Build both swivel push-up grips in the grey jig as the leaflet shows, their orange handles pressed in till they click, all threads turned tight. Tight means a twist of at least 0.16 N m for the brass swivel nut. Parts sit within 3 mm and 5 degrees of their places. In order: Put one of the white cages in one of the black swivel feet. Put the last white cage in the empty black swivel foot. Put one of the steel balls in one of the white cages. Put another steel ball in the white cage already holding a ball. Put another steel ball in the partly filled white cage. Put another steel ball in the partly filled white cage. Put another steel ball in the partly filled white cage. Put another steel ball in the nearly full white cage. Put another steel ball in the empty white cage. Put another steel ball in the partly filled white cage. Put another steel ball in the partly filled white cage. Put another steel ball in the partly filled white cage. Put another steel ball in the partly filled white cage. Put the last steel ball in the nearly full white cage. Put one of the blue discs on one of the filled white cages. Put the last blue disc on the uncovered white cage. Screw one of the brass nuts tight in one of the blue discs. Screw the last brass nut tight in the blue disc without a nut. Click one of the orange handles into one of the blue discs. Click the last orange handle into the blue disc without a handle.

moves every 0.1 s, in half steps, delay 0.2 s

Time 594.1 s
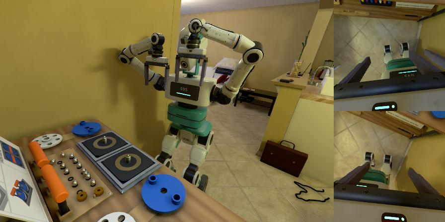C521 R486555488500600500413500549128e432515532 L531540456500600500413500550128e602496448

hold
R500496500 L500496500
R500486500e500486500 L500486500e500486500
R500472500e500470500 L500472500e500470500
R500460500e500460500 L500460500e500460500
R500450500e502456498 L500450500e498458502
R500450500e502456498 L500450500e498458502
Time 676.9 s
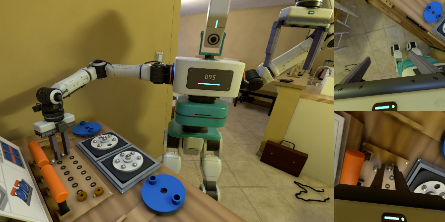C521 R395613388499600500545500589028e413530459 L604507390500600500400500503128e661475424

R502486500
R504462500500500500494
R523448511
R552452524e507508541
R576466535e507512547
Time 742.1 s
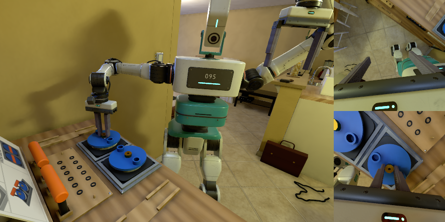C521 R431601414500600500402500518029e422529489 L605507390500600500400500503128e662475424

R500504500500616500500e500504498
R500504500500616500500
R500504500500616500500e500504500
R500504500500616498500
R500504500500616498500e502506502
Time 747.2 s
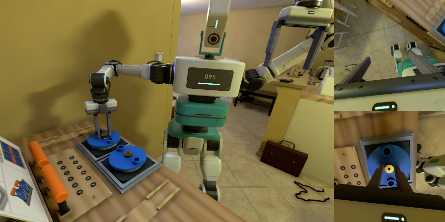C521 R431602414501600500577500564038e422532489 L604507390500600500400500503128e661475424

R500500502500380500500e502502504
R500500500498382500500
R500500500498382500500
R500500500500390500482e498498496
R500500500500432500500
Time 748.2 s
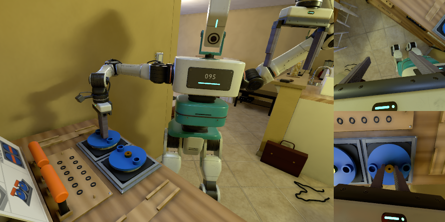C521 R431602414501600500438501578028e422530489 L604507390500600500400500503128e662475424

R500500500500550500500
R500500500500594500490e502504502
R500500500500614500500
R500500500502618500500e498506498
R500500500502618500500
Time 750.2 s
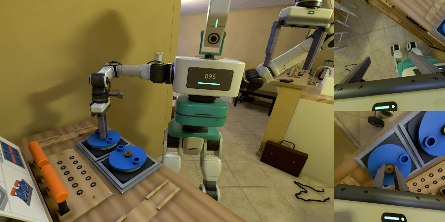C521 R431602414500600500497500400027e422534489 L605507390500600500400500503128e662475424

R500500500502618498500e498506496
R500500500500610498500
R500500500500570500500
hold
hold
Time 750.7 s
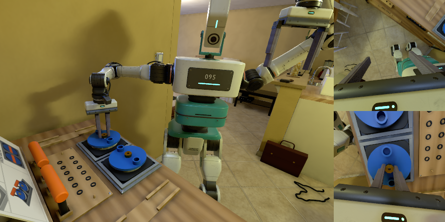C521 R431602414500600499412500453027e422535489 L605507390500600500400500503128e661475424

hold
R500500500500500500511
hold
hold
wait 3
R500500500500476500500e500506496
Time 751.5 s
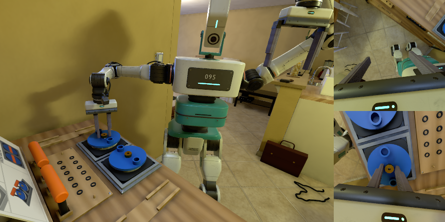C521 R431602414500600499410500457038e422534489 L604507390500600500400500503128e661475424

R500500500500430500500
R500502500500398500500e500498502
R500500500500388500500
R500500500500386500500e500498502
R500500500500386500500
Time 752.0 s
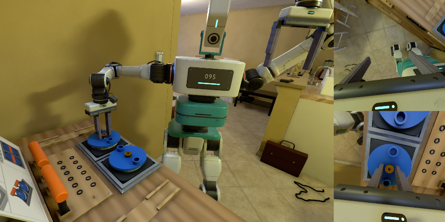C521 R431602414500600500446500416038e422535489 L604507390500600500400500503128e661475424

R500500500500386500500e498496498
R500500500498388500500
R500500500498388500500e502498504
R500500500500386500500
R500500500500386500500e498498498
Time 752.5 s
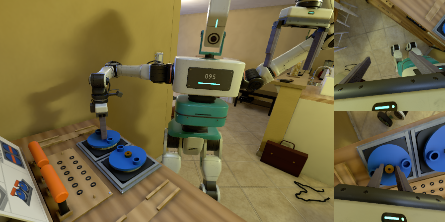C521 R431602414501600500548499412038e422533489 L604507390500600500400500503128e662475424

R500500500498388500500
R500500500498388500500e502500502
R500500500500386500500
R500500500500386500500e500500502
R500500500500386500500
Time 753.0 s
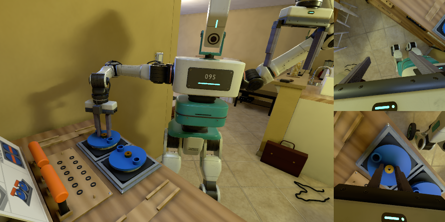C521 R431602414500600500600500500038e422532489 L604507390500600500400500503128e661475424

R500500500498388500500
R500500500498388500500e502498504
R500500500500386500500
R500500500500386500500e498498496
R500500500500388500500
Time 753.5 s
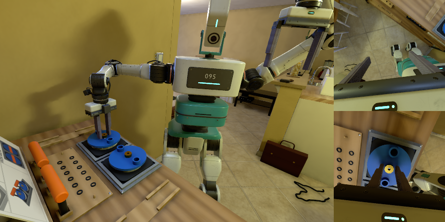C521 R431602414500600499547500588038e422531489 L605507390500600500400500503128e662475424

R500500500500388500500e500498502
R500500500500412500482
R500500500500458500500
hold
hold
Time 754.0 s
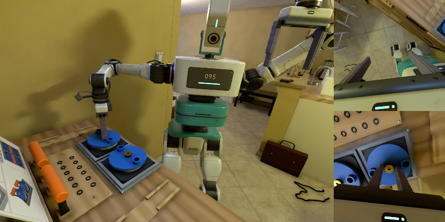C521 R431602414500600500458500591038e422530489 L604507390500600500400500503128e662475424

R500500500500500500500
hold
R500500500500526500500
R500500500500572500500e502508504
R500500500500602500490
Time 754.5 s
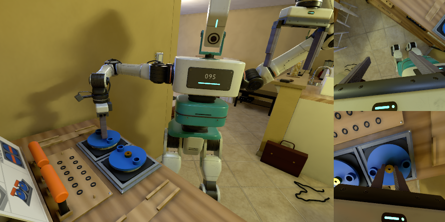C521 R431602414500600500459500591027e422530489 L604507390500600500400500503128e662475424

R500500500500612500500e500502498
R500500500500612500500
R500500500500612500500e502506502
R500500500502614500500
R500500500500614500500e500506500
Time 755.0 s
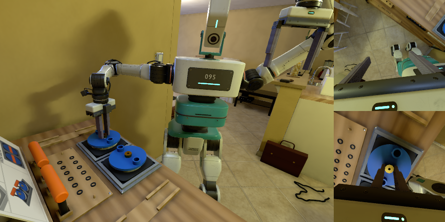C521 R431602414500600499552500586027e422531489 L604507390500600500400500503128e661475424

R500500500500614500500
R500500500500614498500e500504498
R500500500500612498500e500504498
R500500500500612498500
R500500500500614498500e502506502
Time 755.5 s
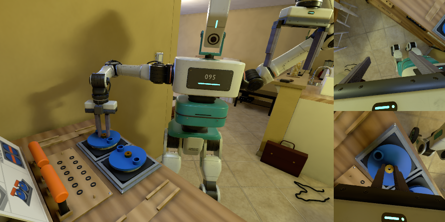C521 R431602414500600499600500495027e422532489 L604507390500600500400500503128e661475424

R500500500500614498500
R500500500500614498500e502506502
R500500500500614498500
R502500500500614498500e500504498
R502500500500612498500e500506498
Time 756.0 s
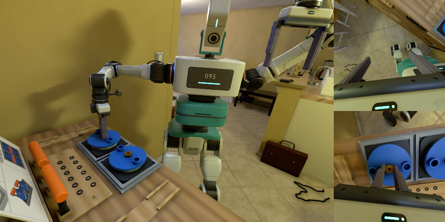C521 R431602414500600500544500410027e422533489 L604507390500600500400500503128e662475424

R502500500500612498500e502512500
R502500500500614498500
R500500500500614498500e500502496
R500500500502614498500
R500500500500588498500e502506502
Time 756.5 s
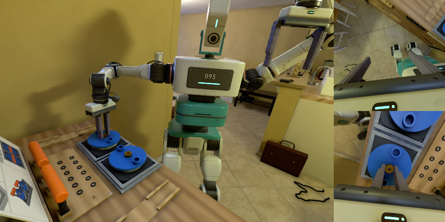C521 R431602414500600499442499419027e422534489 L604507390500600500400500503128e662475424

R500500500500542498500
hold
hold
hold
R500500500500500500511
hold
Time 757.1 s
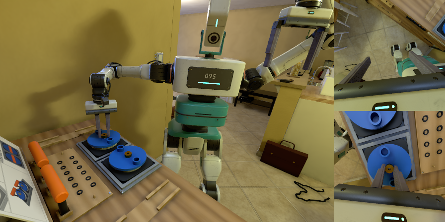C521 R431602414500600499410500457027e422535489 L604507390500600500400500503128e662475424

hold
hold
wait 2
R500500500500474500500
R500500500500428500500e498496496
R500500500500398500500
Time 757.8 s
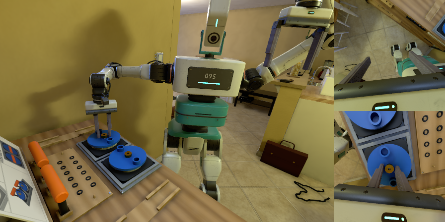C521 R431602414500600499410500457038e422535489 L604507390500600500400500503128e662475424

R500500500500388500500e500500502
R502500500500386500500
R500500500500388500500e500498502
R500500500500388500500
R500500500498386500500e502496504
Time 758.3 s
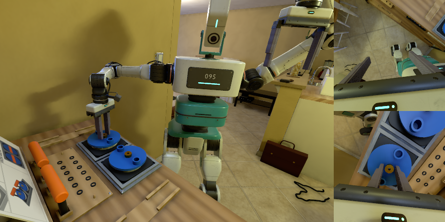C521 R431602414500600500476500403038e422534489 L604507390500600500400500503128e662475424

R500500500498386500500
R500500500498388500500e500496498
R500500500500388500500e498500498
R500500500500386500500
R500500500498386500500e502498502
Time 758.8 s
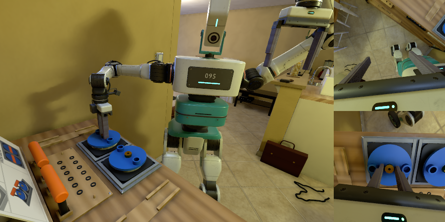C521 R431603414501600500574499432038e422533489 L604507390500600500400500503128e662475424

R500500500498386500500
R500500500500388500500e498498498
R500500500500388500500
R500500500500386500500e500500502
R500500500498386500500
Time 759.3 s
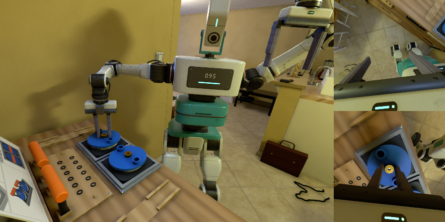C521 R431603414501600500595500532038e422532489 L604507390500600500400500503128e662475424

R500500500498388500500e500494498
R500500500500388500500
R500500500500386500500e498498496
R500500500500386500500
R500500500500412500482e500502500
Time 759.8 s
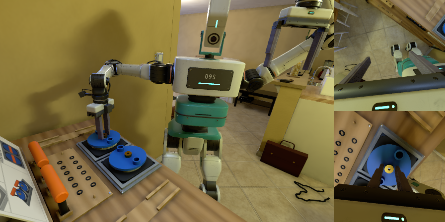C521 R431602414501600500517500598038e422530489 L605507390500600500400500503128e661475424

R500500500500458500500
hold
R500500500
hold
hold
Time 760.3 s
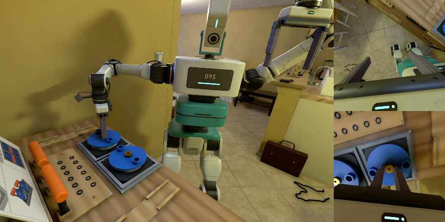C521 R431603414501600500457500590027e422531489 L604507390500600500400500503128e661475424

R500500500500526500500
R500500500500572500490
R500500500500602500500e502502504
R500500500500610500500
R500500500500612500500e502508502
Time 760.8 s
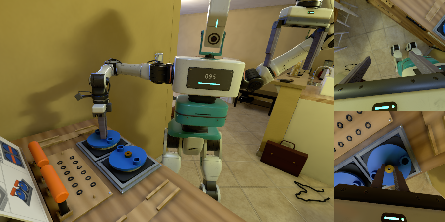C521 R431603414501600500491500600027e422530489 L604507390500600500400500503128e661475424

R500500500502614500500
R500500500502614500500e498506496
R500500500500614500500
R500500500500614500500e500504498
R500500500502614500500
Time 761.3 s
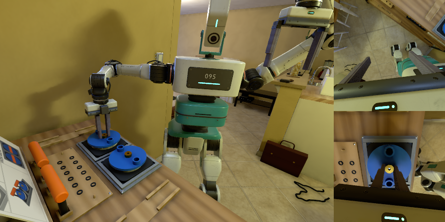C521 R431603414500600500583500556027e422532489 L604507390500600500400500503128e662475424

R500500500500612498500e502506502
R500500500500612498500
R500500500502614498500e498506496
R500500500500614498500
R500500500500614500500e502508504
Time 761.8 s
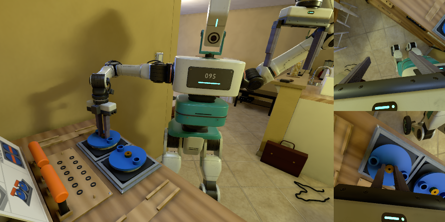C521 R431603414500600500589500454027e422532489 L604507390500600500400500503128e662475424

R500500500500614500500
R500500500500614500500e500504498
R500500500502612500500
R500500500500612498500e502506502
R500500500500614498500
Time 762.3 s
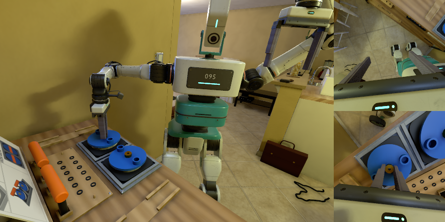C521 R431603414500600500502500400027e422534489 L604507390500600500400500503128e662475424

R500500500502614500500e498506498
R500500500502614500500
R500500500500588498500
R500500500500542498500
hold
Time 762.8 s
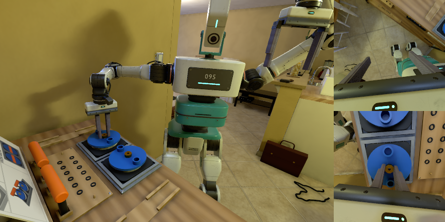C521 R431603414500600499414500448027e422535489 L604507390500600500400500503128e662475424

hold
R500500500500500500511
hold
hold
hold
R502500500500492498500e500508496
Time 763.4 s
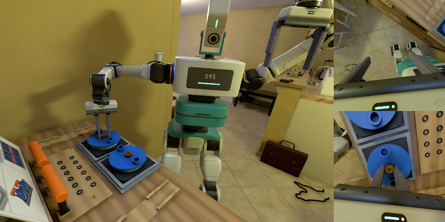C521 R431603414500600499410500457038e422534489 L604507390500600500400500503128e661475424

R500500500500452500500e500506498
R500500500500412500500
R500500500500392500500e498492498
R500500500500388500500
R500500500500388500500e500502502
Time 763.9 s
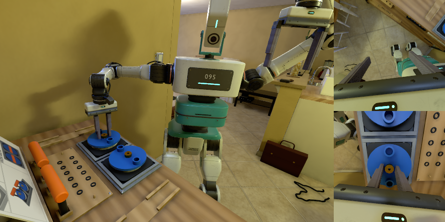C521 R431603414500600500429500429038e422535489 L604507390500600500400500503128e661475424

R500500500498388500500
R500500500498388500500
R500500502500388502500e500496500
R502500500500388500500
R500500498498390500500e500496498
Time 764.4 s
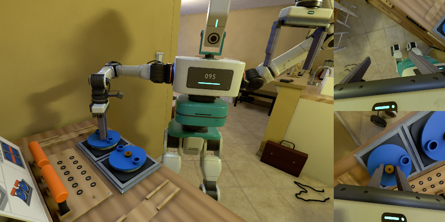C521 R431603414501600500527500404038e422533489 L604507390500600500400500503128e662475424

R500500500498390500500e502502502
R500500500500388500500
R500500500500388500500
R500500500500388500500e500498502
R500500500498388500500
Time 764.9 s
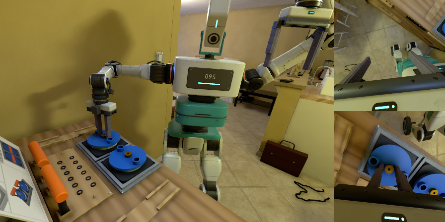C521 R431603414500600500597500476038e422532489 L604507390500600500400500503128e661475424

R500500500498388500500e502498504
R500500502500388500500
R500500500500388500500e498496496
R498500500500390500500
R500500500500390500500e500500500
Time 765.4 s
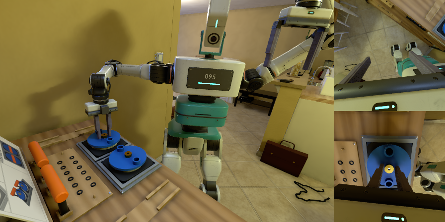C521 R431603414500600500568500573038e422531489 L604507390500600500400500503128e661475424

R500500500500388500500
R500500500500388500500e500500502
R500500500500388500500
R500500498498388500500e500496500
R500500500498388500500
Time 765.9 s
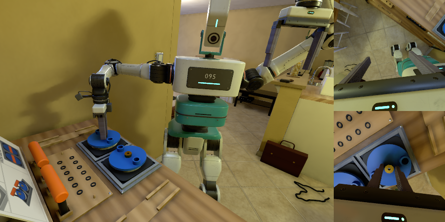C521 R431603414500600500470500595038e422530489 L604507390500600500400500503128e662475424

R500500502500396500482e500500498
R500500500500436500500
R500500498500478500500
hold
hold
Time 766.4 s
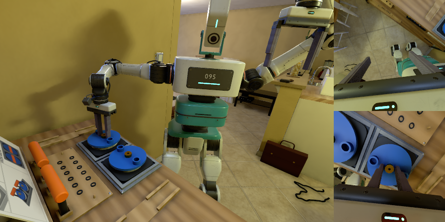C521 R431603414501600500406501535038e422530489 L604507390500600500400500503128e662475424

hold
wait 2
R500500500500546500490
R500500500500590500500e502504502
R500500500502606500500
R500500500502608500500e498504498
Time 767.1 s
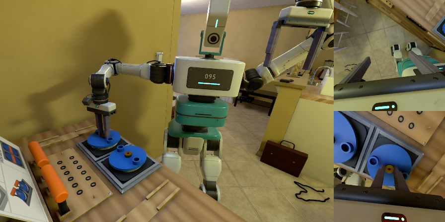C521 R431603414501600500411501546027e422530489 L604507390500600500400500503128e662475424

R500500500502608500500
R500500500502608500500e500508502
R500500500502608500500
R500500500502608500500
R500500500502610500500e498504498
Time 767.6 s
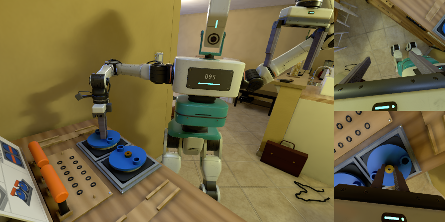C521 R431603414500600500492501600027e422531489 L604507390500600500400500503128e661475424

R500500500500610500500
R500500500500608500500e500504498
R500500500500608498500
R500500500500608498500e502506502
R500500500502608498500
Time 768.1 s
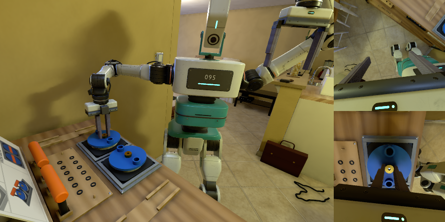C521 R431603414500600500581500558027e422531489 L604507390500600500400500503128e661476424

R500500500502608498500e498506496
R500500500500610498500
R500500500500610500500e502506504
R500500500500608500500
R500500500500608500500e500504498
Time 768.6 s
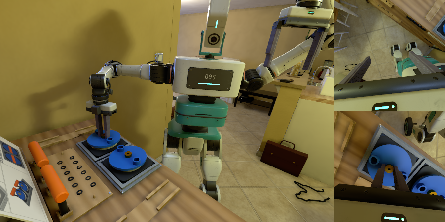C521 R431603414500600500592500460027e422533489 L605507390500600500400500503128e661475424

R500500500500608500500
R500500500500608498500e502510502
R500500500500604498500
R500500500500586500500
R500500500502566500500e498502498
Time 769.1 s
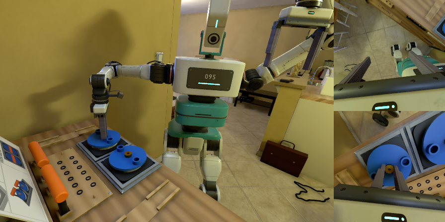C521 R431603414500600500514500401027e422534489 L604507390500600500400500503128e661475424

R500500500500554500500
R500500500500552500500
R500500500500554498500
R500500500500552500500e500504498
R500500502500532500500
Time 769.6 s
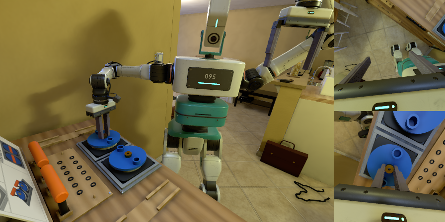C521 R431603414500600500452500412027e422534489 L604507390500600500400500503128e662475424

hold
R500500500500494500500
hold
hold
hold
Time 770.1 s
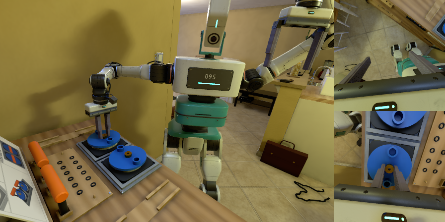C521 R431603414500600499436500424027e422534489 L604507390500600500400500503128e661475424

hold
R500500500500500500511
hold
hold
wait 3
R500486500
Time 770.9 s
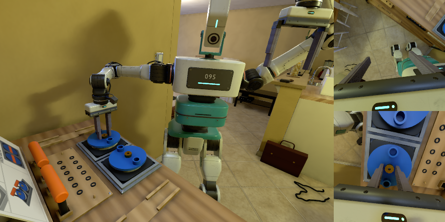C521 R431603414500600499437500423038e422534489 L604507390500600500400500503128e661475424

R500462500
R501438494500480500500
R498424482500440500500e487502472
R497436457502410500500e474498445
R494464429502398500500e467488418
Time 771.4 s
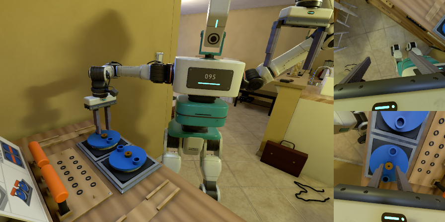C521 R431593413500600499446499416038e422534489 L604507390500600500400500503128e661475424

R492488409502394500508e467478402
R491498402500394500500e477480401
R491502402500394500500
R489500400498394500500
R489502400498394500500
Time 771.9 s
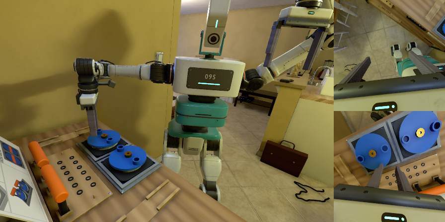C521 R429586392501600501539501408046e414531467 L604507390500600500400500503128e661475424

R489500400496394500500
R491500400496394502500
R491500402498394502500
R489502402498394502500
R489502402498396500500e530484415
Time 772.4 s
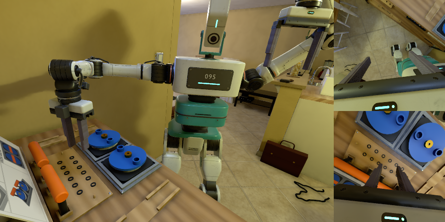C521 R427586365501600501599500484046e415526441 L604507390500600500400500503128e661475424

R490502410498404500500
R491498422496416502500
R493502437496438502500
R494502451498464502500
R496500469498482502500
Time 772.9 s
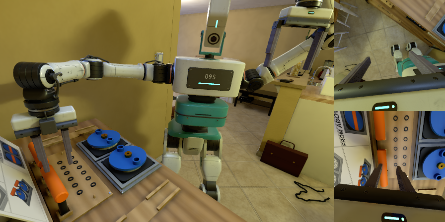C521 R425586341501600501575499566046e423523417 L605507390500600500400500503128e661475424

R498500486
hold
hold
hold
R498516500
R498532500
